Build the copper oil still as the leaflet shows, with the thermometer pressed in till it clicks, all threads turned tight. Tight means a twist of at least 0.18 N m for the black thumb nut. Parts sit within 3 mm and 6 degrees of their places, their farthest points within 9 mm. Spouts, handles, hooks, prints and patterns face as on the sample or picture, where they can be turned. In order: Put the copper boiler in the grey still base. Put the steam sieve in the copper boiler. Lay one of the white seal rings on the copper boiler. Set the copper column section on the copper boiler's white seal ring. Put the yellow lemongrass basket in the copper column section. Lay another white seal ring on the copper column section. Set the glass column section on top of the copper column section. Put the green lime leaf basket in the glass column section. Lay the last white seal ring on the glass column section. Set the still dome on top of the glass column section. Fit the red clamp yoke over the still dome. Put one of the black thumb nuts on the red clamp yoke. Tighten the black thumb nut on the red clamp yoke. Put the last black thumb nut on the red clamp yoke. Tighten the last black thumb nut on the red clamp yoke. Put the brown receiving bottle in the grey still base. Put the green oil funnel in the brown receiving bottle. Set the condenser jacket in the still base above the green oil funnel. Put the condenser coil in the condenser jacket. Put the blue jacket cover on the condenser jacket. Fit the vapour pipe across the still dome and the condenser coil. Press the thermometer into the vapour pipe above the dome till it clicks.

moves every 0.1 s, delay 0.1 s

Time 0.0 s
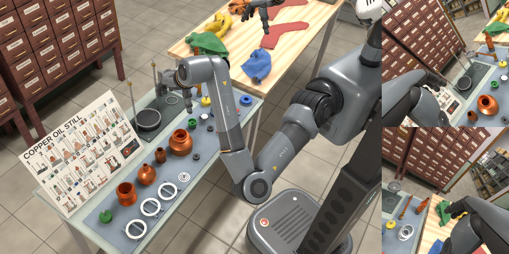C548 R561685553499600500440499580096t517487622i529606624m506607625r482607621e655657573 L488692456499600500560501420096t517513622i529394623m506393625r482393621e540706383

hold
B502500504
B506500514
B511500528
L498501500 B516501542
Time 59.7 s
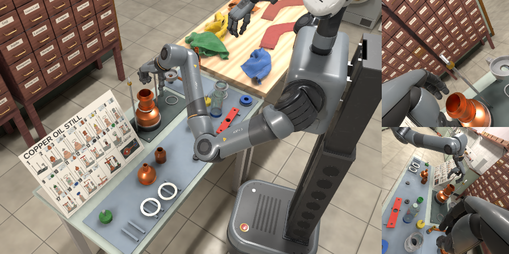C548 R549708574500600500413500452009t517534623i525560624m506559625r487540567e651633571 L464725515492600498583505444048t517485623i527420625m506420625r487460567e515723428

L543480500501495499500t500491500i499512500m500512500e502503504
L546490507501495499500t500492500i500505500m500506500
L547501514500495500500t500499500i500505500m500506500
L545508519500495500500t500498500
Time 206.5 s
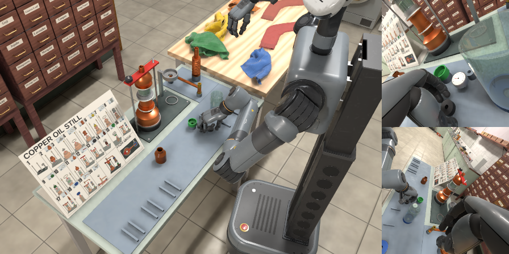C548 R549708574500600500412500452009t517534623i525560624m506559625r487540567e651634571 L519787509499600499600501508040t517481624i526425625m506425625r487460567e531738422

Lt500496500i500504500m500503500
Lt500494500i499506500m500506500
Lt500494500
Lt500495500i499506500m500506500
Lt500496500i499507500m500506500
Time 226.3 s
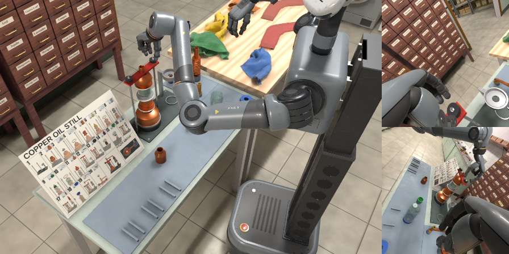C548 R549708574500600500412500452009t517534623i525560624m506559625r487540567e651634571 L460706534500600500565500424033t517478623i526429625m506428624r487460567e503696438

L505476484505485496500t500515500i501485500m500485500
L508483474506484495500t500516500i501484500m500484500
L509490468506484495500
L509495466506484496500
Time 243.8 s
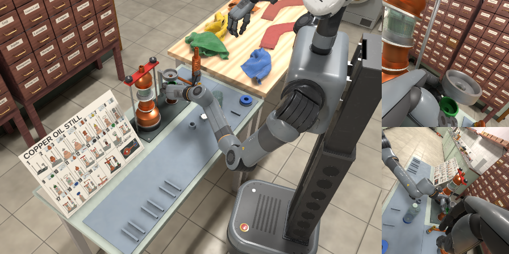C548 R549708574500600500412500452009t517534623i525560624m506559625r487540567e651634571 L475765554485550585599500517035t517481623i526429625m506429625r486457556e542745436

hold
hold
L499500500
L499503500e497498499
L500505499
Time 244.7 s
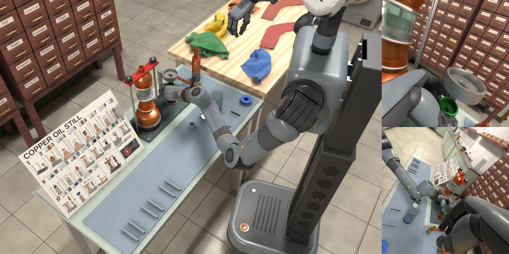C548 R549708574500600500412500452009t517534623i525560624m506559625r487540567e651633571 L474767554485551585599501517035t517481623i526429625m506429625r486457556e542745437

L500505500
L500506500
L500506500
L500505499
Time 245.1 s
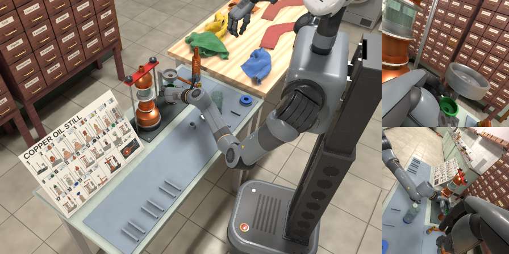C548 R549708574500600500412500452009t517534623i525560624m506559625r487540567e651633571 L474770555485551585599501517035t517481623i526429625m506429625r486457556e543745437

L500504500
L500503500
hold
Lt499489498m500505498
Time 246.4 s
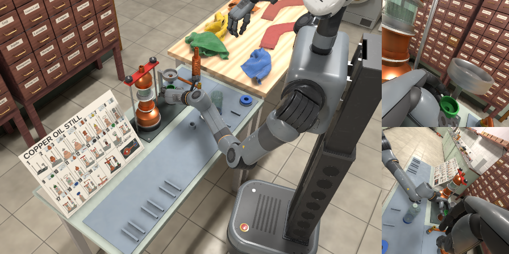C548 R549708574500600500412500452009t517534623i525560624m506559625r487540567e651633571 L474771554485551585599501517043t517484624i526425625m506425625r486457556e543745437

Lt500501500m500496500r500503506
Lr500502507
L501498498r500501505
L504493489
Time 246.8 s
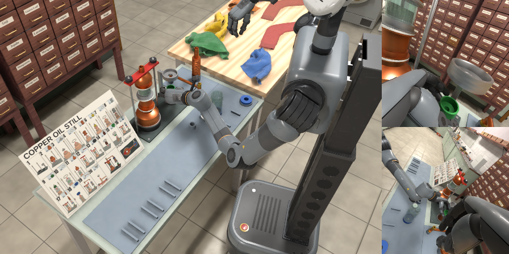C548 R549708574500600500412500452009t517534623i525560624m506559625r487540567e651633571 L474771554485551585599501517048t517485624i526421625m506421625r487460565e543745437

L508489481r500500502
L510488479
L508489483e501501480
L504494491
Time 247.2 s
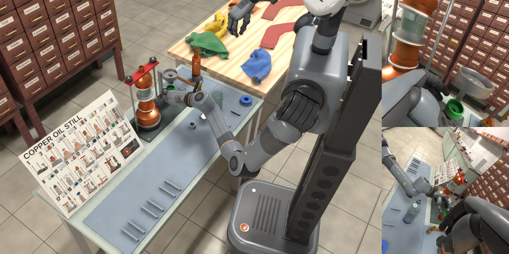C548 R549708574500600500412500452009t517534623i525560624m506559625r487540567e651633571 L478767547485551585599501517047t517485624i526421625m506421625r487460566e545747430

hold
hold
hold
L508491493t500503500i500497500m500497500
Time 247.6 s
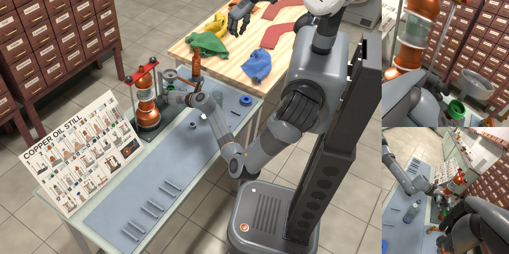C548 R549708574500600500412500452009t517534623i525560624m506559625r487540567e651633571 L478766546485551585599501517047t517485624i526421625m506421625r487460566e544746427

L516484485499501500500t500509500i501491500m500491500
L518482483495504499500t500514500i501486500m500486500
L518481485491508499500t500514500i501486500m500486500e484490477
L516482487489511499500
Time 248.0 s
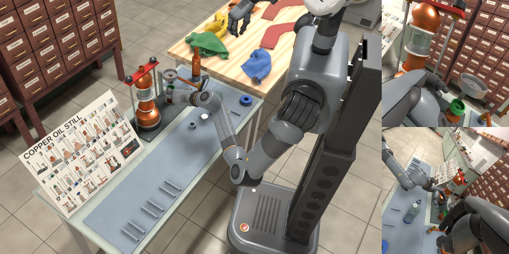C548 R549708574499600500412500452009t517534623i525560624m506559625r487540567e651634571 L486758539490557582599502511073t517497624i528408625m506408625r487460566e543745418

L514485488488512499500
L514485489487512500500
L514484490487511501500
L514484490488511501500
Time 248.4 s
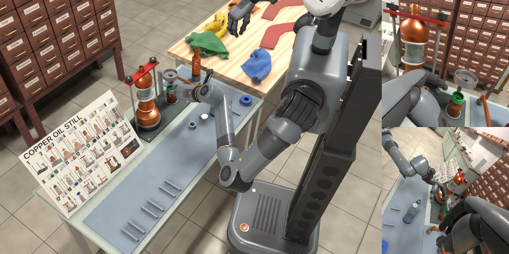C548 R549708574500600500412500452009t517534623i525560624m506559625r487540567e651634571 L492753534502569572600502496081t517502624i528404625m506404625r487460566e535740412

L515485490488512501500
L516486491488512502500e478479494
L517486492487512502500
L517486493487511503500
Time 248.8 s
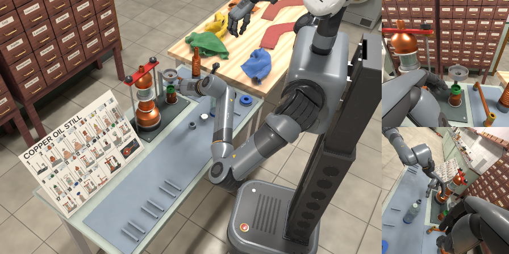C548 R549708574500600500412500452009t517534623i525560624m506559625r487540567e651634571 L500746529513583554597501476081t517502624i528404625m506404625r487460566e524729409

L519487495488511504500
L521488498489512504500
L521490500489512504500
L522493503489511505500
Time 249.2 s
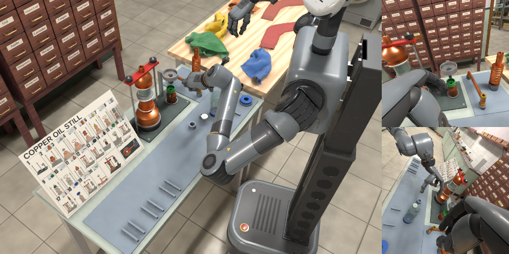C548 R549708574500600500412500452009t517534623i525560624m506559625r487540567e651634571 L508742527515591538592502461081t517502624i528404625m506404625r487460566e519724411

L523497506489511505500
L523501509489512506500
L521504511489511507500
L519508512490511507500e491490526
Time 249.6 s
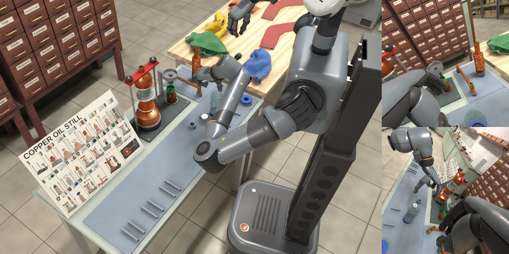C548 R549708574500600500412500452009t517534623i525560624m506559625r487540567e651634571 L519742530510598517583501444081t517502624i528404625m506404625r487460566e513720422

L517512512490511507500
L515516511491511507500
L513518510492511507500
L508520506495507505500
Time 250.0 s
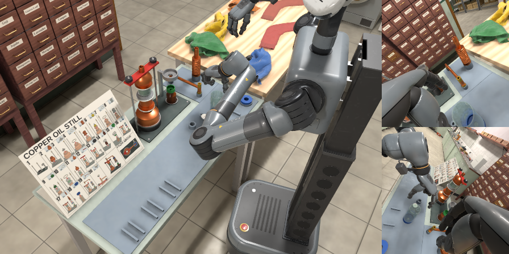C548 R549708574500600500412500452009t517534623i525560624m506559625r487540567e651634571 L526749535501600502572501431081t517502624i528404625m506404625r487460566e511717432

L503520502498503502500
L501514500
L500506500500500500500
hold
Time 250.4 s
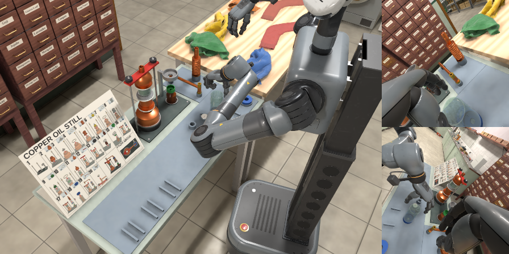C548 R549708574500600500412500452009t517534623i525560624m506559625r487540567e651634571 L526755535499600500570501429081t517502624i528404625m506404625r487460566e512718433

hold
L500499500
hold
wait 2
L500509500t500495500i500504500m500505500
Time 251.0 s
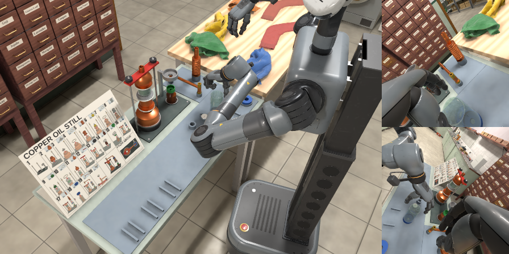C548 R549708574500600500412500452009t517534623i525560624m506559625r487540567e651634571 L526755535499600500570501429081t517502624i528404625m506404625r487460566e512718433

L499518501
L499520501t500495500e502503498
L500518500t500495500i500504500m500505500
L500511500t500495500m500505500
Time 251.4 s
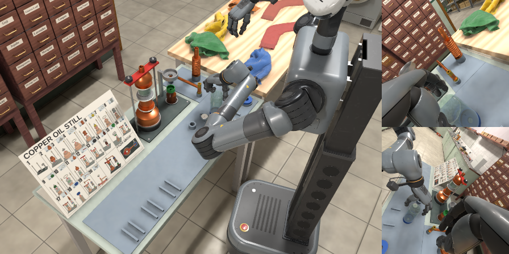C548 R549708574500600500412500452009t517534623i525560624m506559625r487540567e651634571 L526761536499600500570501429072t517497624i528408625m506409625r487460566e513720432

Lt500495500i500504500m500505500
Lt500496500i500504500m500505500
Lt500496500i500504500m500505500
Lt500496500i500504500m500505500
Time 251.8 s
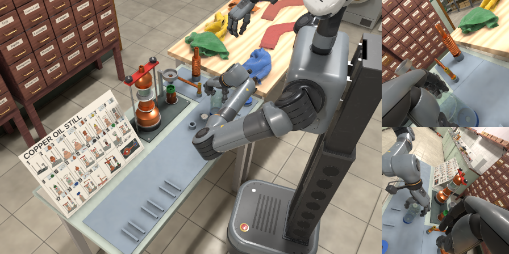C548 R549708574500600500412500452009t517534623i525560624m506559625r487540567e651634571 L526764536499600500570501429061t517492624i527413625m506415625r487460566e513720432

Lt500496500i500504500m500505500
Lt500496500i500504500m500505500
Lt499496500i500504500m500505500
Lt499501500i500504500m500501500
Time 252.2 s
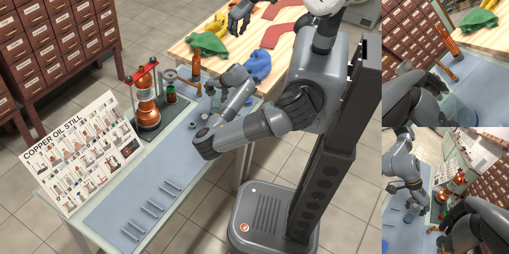C548 R549708574500600500412500452009t517534623i525560624m506559625r487540567e651634571 L526763536499600500570501429052t517488624i527418625m506420625r487460566e513720432

Li500505500
Lt500501500i500501500
Lt501491500i500502500m500505499r500500499
Lt501483498i500505499m500508498r500500497
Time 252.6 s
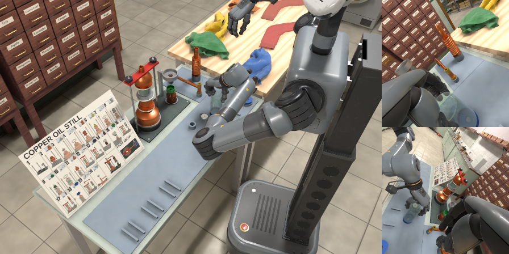C548 R549708574500600500412500452009t517534623i525560624m506559625r487540567e651634571 L526763536499600500570501429052t516490624i527420625m506421625r487460566e513720432

Lt502478497i499509499m500510498
Lr500500497
Lt501479496i499511498m500512497r500500497
Lt501480497r500500497
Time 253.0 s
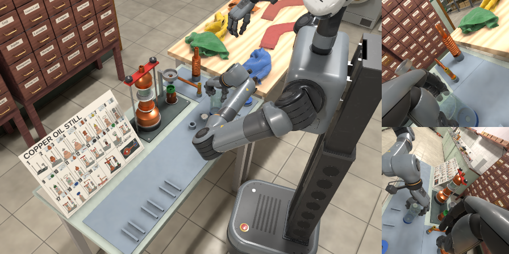C548 R549708574500600500412500452009t517534623i525560624m506559625r487540567e651634571 L526763536499600500570501429048t517486624i527421625m506422625r487460563e513720432

Lr500500497
hold
L500497500i499510499r500499497
L499485500
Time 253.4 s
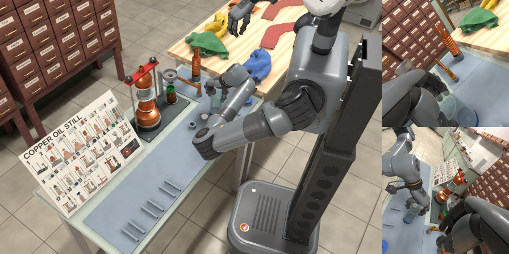C548 R549708574500600500412500452009t517534623i525560624m506559625r487540567e651634571 L526763536499600500570501429048t517486624i526421624m506422625r487460560e513720432

L497471502
L490461507r500499499
L482456511e489480512
L474456513e488477512
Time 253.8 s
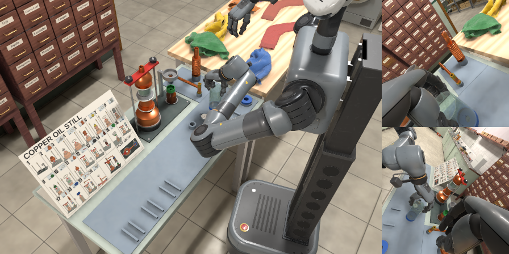C548 R549708574500600500412500452009t517534623i525560624m506559625r487540567e651634571 L523750538499600500570501429048t517486624i526421625m506422625r487459558e510714435

L468459514r500499499e489477509
L466461513
L464462512
L463463512
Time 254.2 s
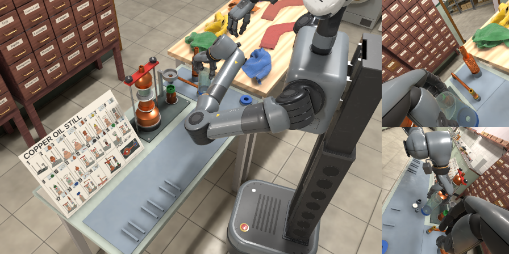C548 R549708574500600500412500452009t517534623i525560624m506559625r487540567e651634571 L509732543499600500570500429048t517486624i526421625m506422625r486457557e506704440

L462465512
L460468514500500501500
L458472515
L455482517
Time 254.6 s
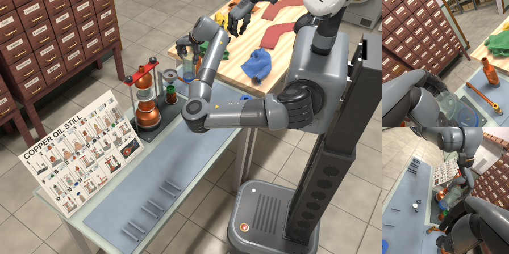C548 R549708574500600500412500452009t517534623i525560624m506559625r487540567e651634571 L493718548499600499570500429048t517486624i526421625m506422625r486457556e504697444

L457493518
L470506513e502494511
L484514507e501500504
L494511502
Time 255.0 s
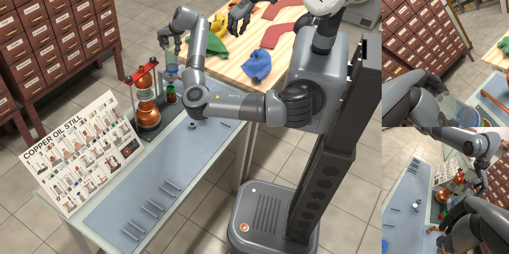C548 R549708574500600500412500452009t517534623i525560624m506559625r487540567e651634571 L475716556499600499570500429048t517486624i526421625m506422625r486457556e504692451

L499504500
hold
hold
hold
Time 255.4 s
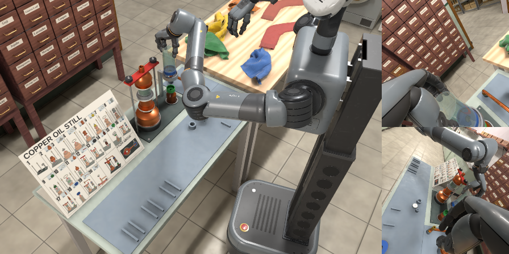C548 R549708574500600500412500452009t517534623i525560624m506559625r487540567e651634571 L475718556499600500570501429048t517486624i526421625m506422625r486457556e505692451

L500501500
L500503499
L501505499
L501505500
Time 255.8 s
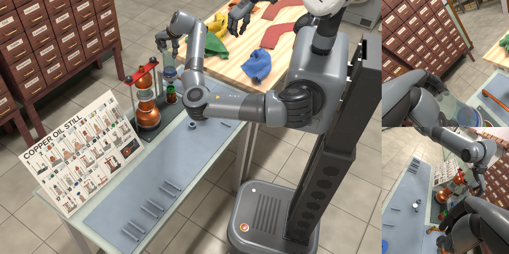C548 R549708574500600500412500452009t517534623i525560624m506559625r487540567e651634571 L474719556498600500570501429048t517486624i526421625m506422625r486457556e505693451

L500505500
L500506500
L500506500
L500505500
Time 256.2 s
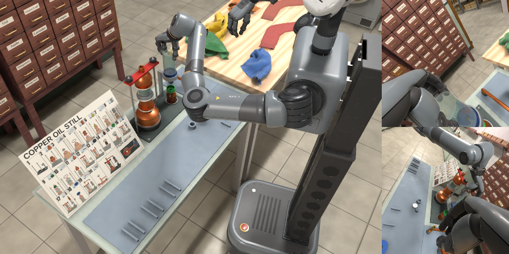C548 R549708574500600500412500452009t517534623i525560624m506559625r487540567e651634571 L474722556498600499570501429048t517486624i526421625m506422625r486457556e505694451

L500504500
L501503500
hold
hold
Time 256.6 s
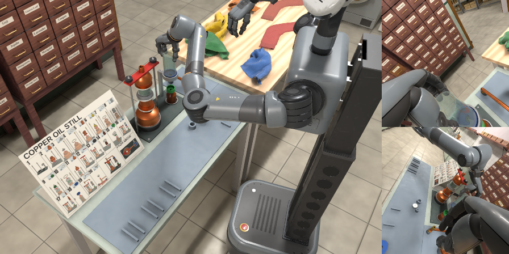C548 R549708574500600500412500452009t517534623i525560624m506559625r487540567e651634571 L475723556498600500570501429048t517486624i526421625m506422625r486457556e505695450

Lt501480497i499509499m500511498
Lt500490499i500504500m500505499
Lt500501500i500499500m500501500
Lm500499500
Lt500501500i500498500m500498500
Lt500501500i500498500m500498500
Lt500503500i500497500m500497500
Lt500504500i500497500m500497500
Lt500502500i500499500m500497500r500501502
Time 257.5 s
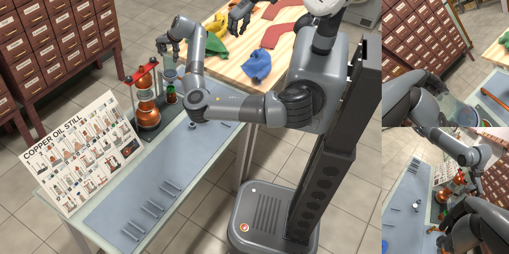C548 R549708574500600500412500452009t517534623i525560624m506559625r487540567e651634571 L475723556498600500570501429054t516489624i527418625m506419625r486457556e505695450

L500495500r500501505
L500486500t500499500r500501505
L500482500r500501505
L500483499r500501505
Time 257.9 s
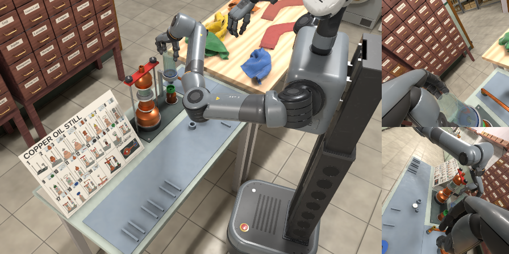C548 R549708574500600500412500452009t517534623i525560624m506559625r487540567e651634571 L474719556498600500570501429058t516491624i527417625m506417625r487459561e505693451

L500488499t500499500r500501505
hold
hold
L500499501m500501500
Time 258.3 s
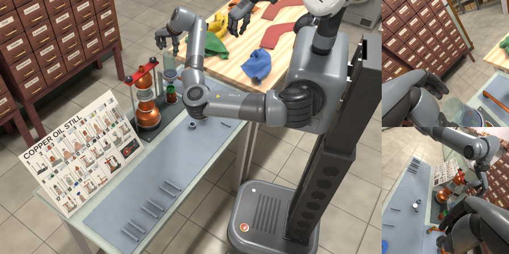C548 R549708574500600500412500452009t517534623i525560624m506559625r487540567e651634571 L475715556498600500570501429057t517491624i527417625m506417625r487460566e504692451

L504492507500502500500t500495500i500505500m500505500
L508486515500504500500
L514489526500507500500t501500500i500501500m500501500
L520496536500509500500t501495500i500502500m500503499r500500499
